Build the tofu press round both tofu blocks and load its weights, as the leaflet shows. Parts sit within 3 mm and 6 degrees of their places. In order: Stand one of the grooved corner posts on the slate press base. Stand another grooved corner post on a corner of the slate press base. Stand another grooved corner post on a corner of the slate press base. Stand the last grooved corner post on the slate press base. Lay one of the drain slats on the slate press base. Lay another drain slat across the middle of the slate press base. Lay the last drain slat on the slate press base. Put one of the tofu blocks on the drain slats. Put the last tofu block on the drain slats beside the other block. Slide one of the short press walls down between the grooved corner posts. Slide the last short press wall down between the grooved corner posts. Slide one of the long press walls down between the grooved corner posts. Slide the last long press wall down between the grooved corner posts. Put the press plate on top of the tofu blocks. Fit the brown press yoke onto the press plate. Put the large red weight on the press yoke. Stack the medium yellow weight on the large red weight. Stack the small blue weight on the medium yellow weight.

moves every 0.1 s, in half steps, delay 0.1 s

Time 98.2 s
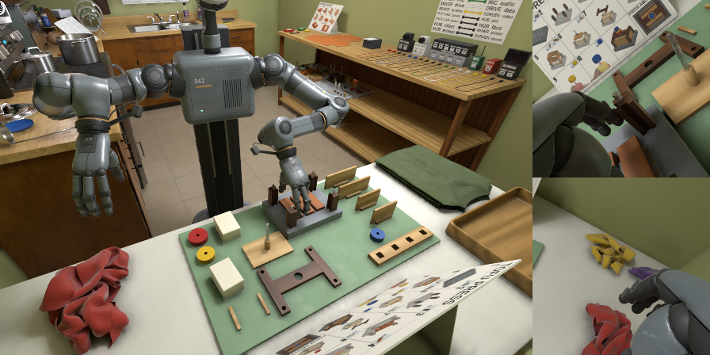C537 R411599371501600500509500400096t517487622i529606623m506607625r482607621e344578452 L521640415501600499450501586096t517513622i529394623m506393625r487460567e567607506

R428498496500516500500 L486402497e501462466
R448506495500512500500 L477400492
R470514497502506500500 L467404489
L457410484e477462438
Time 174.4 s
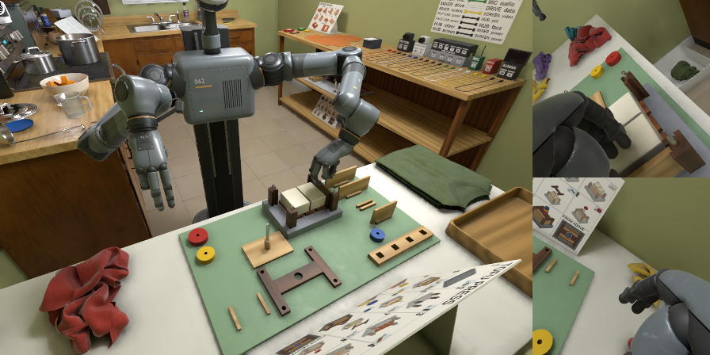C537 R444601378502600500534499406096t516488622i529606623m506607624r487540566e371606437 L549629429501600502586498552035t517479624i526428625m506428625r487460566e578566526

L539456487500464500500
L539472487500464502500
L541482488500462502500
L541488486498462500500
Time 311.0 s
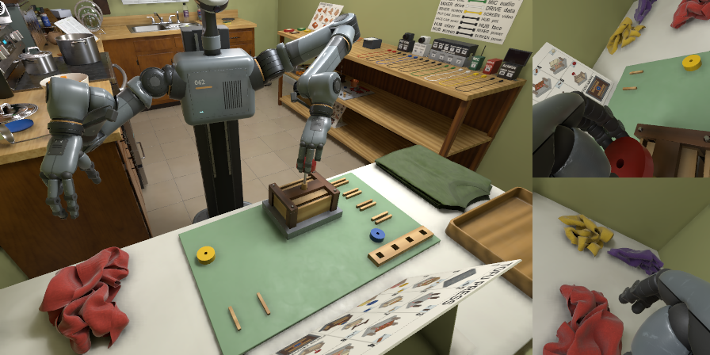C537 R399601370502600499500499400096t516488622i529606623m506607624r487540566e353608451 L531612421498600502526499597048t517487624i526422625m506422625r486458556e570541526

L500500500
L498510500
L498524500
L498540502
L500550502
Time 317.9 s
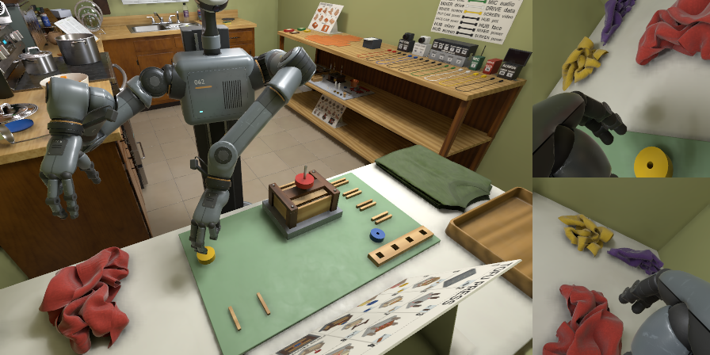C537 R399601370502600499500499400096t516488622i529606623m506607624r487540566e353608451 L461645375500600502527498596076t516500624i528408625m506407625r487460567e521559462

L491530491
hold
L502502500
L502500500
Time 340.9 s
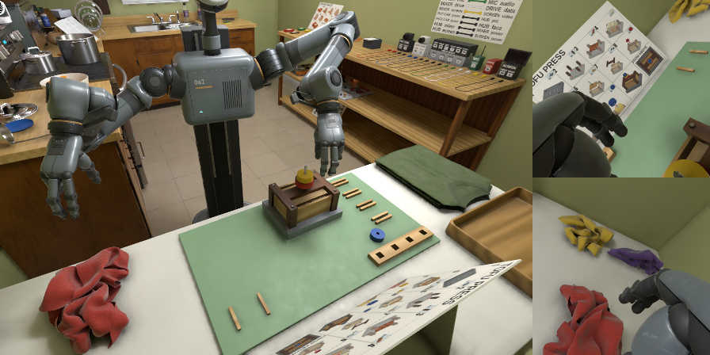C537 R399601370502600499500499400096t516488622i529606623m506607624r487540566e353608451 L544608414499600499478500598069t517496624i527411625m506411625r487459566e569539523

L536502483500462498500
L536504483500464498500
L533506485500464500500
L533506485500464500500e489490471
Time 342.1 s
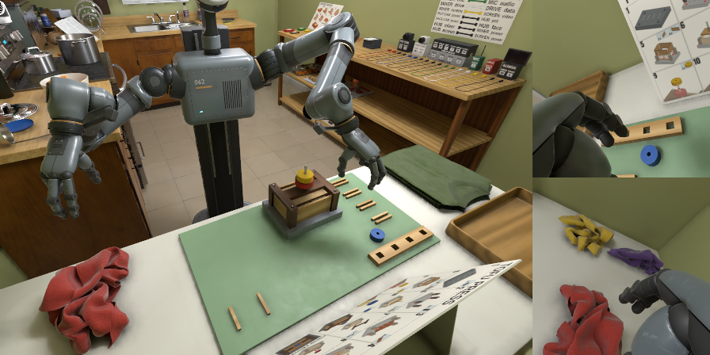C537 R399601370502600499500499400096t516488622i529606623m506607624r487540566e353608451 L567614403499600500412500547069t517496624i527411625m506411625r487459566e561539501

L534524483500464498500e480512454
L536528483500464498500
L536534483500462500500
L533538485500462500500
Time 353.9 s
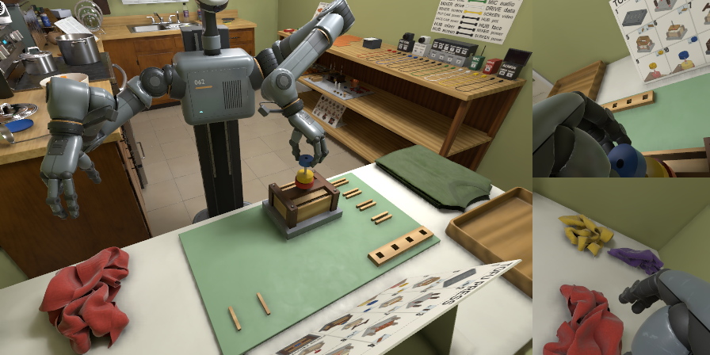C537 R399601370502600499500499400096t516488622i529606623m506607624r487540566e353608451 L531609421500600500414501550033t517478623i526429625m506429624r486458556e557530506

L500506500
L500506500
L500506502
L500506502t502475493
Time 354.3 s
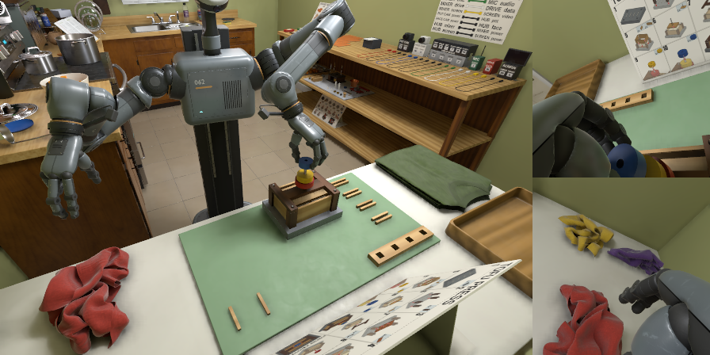C537 R399601370502600499500499400096t516488622i529606623m506607624r487540566e353608451 L531611421501600500414501550033t517478623i526429625m506429624r486458556e557530505

L500504500
hold
hold
hold
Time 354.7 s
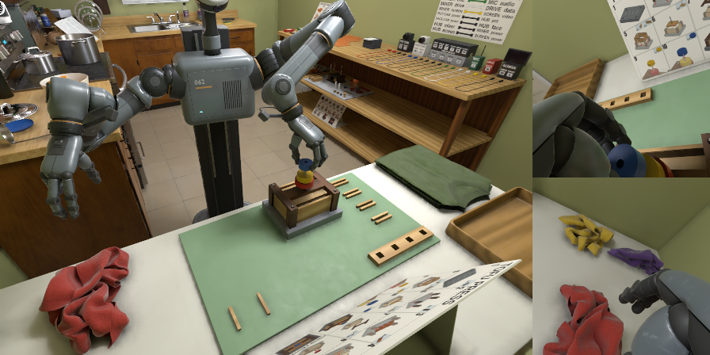C537 R399601370502600499500499400096t516488622i529606623m506607624r487540566e353608451 L531612421501600500414501550033t517478623i526429625m506429624r486458556e557531505

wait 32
L500508502
L500518502
L500522500
L500522500
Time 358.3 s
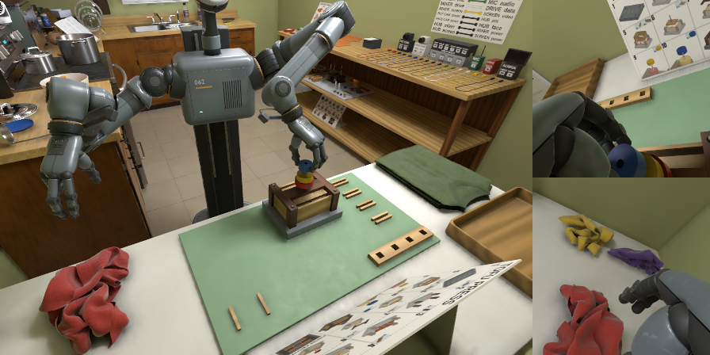C537 R399601370502600499500499400096t516488622i529606623m506607624r487540566e353608451 L531614421501600500414501550033t517478623i526429625m506429624r486458556e558532503

L500514502
L500508502
hold
hold
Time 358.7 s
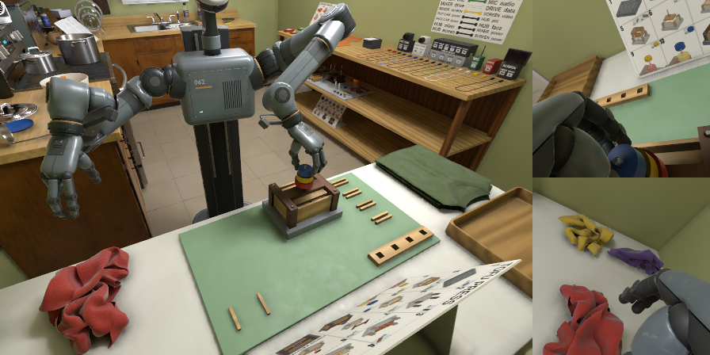C537 R399601370502600499500499400096t516488622i529606623m506607624r487540566e353608451 L531617421501600500414501550033t517478623i526429625m506429624r486458556e558532503

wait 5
Lt502487497i499507498m500506498
Lt500499500i500501500m500501500
Lt500501500i500499500m500499500
L500498500t500501500i500498500m500498500
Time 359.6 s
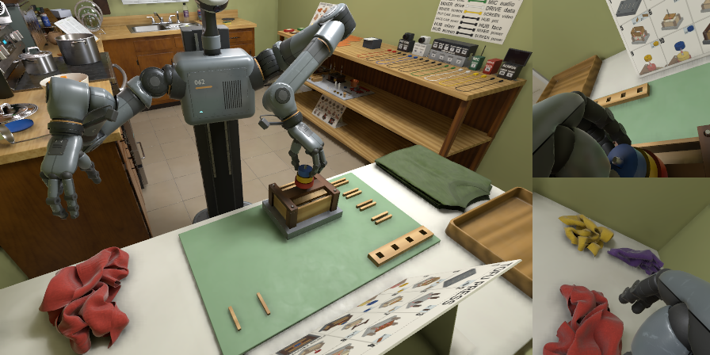C537 R399601370502600499500499400096t516488622i529606623m506607624r487540566e353608451 L531618421501600500414501550035t517480624i526428625m506428624r486458556e558533503

Lt500501500i500498500m500498500
Lt500502500i500497500m500497500
Lt500509500i501493500m500492500r500501504
Lt500513500i501488500m500487500r500502506
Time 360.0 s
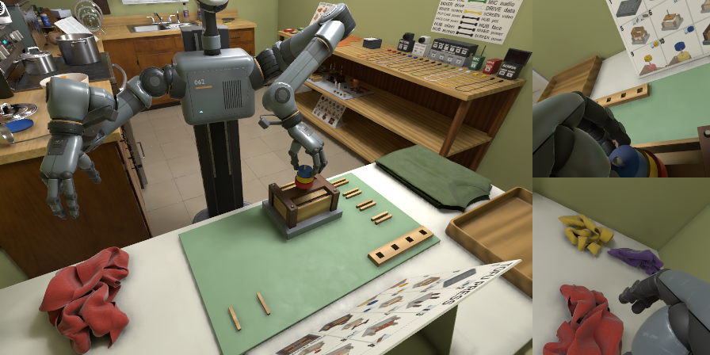C537 R399601370502600499500499400096t516488622i529606623m506607624r487540566e353608451 L531617421501600500414501550040t517482624i526425625m506425624r486458556e558532503

Lt500516500i502484500m500483500r500502508
Lt500517500i502483500m500482500
Lt500514500i501486500m500485500r500500504
Lm500492500
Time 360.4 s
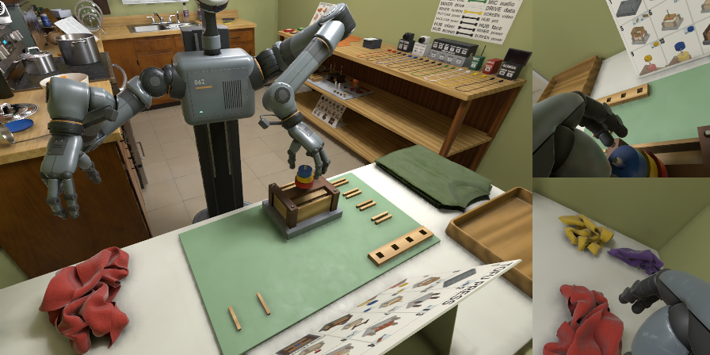C537 R399601370502600499500499400096t516488622i529606623m506607624r487540566e353608451 L531617421501600500414501550073t517498624i528409625m506408624r487460564e558532503

Lr500500502
hold
hold
L500498500
L500490500
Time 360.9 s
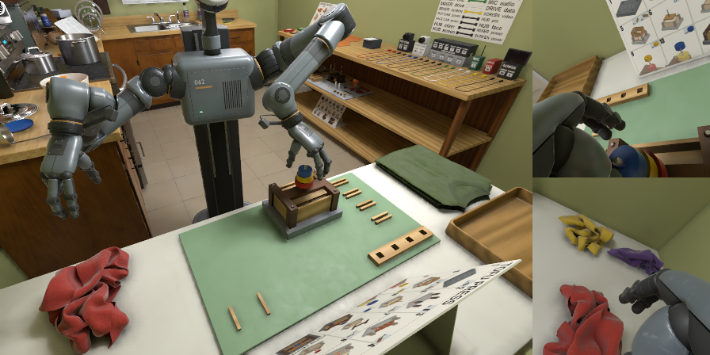C537 R399601370502600499500499400096t516488622i529606623m506607624r487540566e353608451 L531617421501600500414501550090t517507624i528400625m506400624r487460567e558533503

L500478500
L498460504e496484518
L493440511e496478528
L484428523e497476534
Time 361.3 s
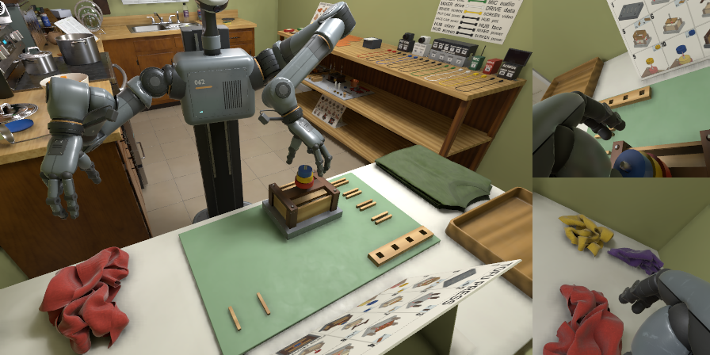C537 R399601370502600499500499400096t516488622i529606623m506607624r487540566e353608451 L531611421500600500414501550090t517507624i528401625m506400624r487460567e557530507

L475428534e497476536
L468436543
L464450547
L468468541
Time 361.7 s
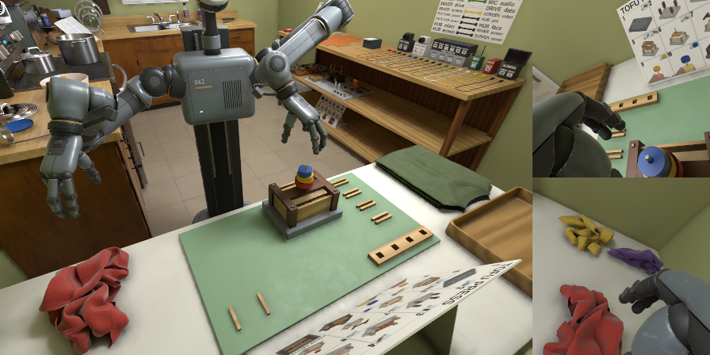C537 R399601370502600499500499400096t516488622i529606623m506607624r487540566e353608451 L525596429501600499414501550090t517507624i528401625m506400624r487460567e557525514

L479490530
L488502517
hold
hold
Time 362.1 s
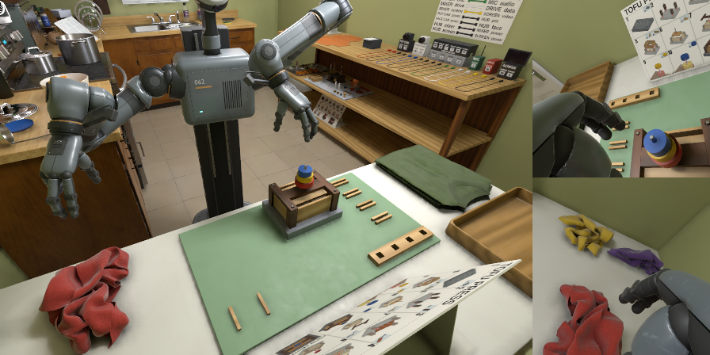C537 R399601370502600499500499400096t516488622i529606623m506607624r487540566e353608451 L521594435501600499414501550090t517507624i528401625m506400624r487460567e557525516

hold
hold
hold
hold
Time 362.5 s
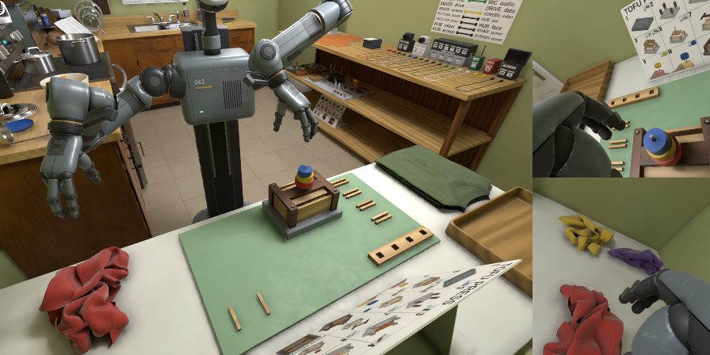C537 R399601370502600499500499400096t516488622i529606623m506607624r487540566e353608451 L521594435501600500414501550090t517507624i528401625m506400624r487460567e557525516

hold
hold
hold
hold
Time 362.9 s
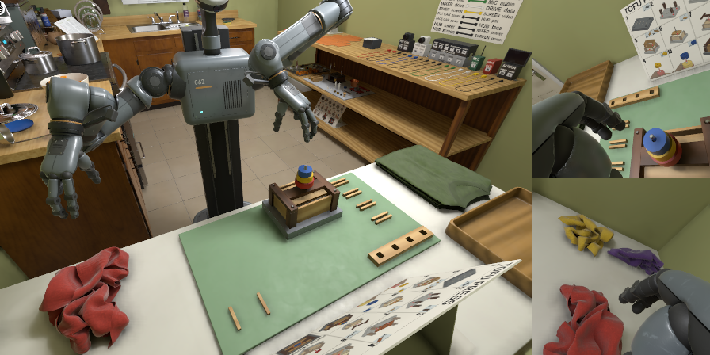C537 R399601370502600499500499400096t516488622i529606623m506607624r487540566e353608451 L521594435501600500414501550090t517507624i528401625m506400624r487460567e557525516

hold
hold
hold
hold
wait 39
done
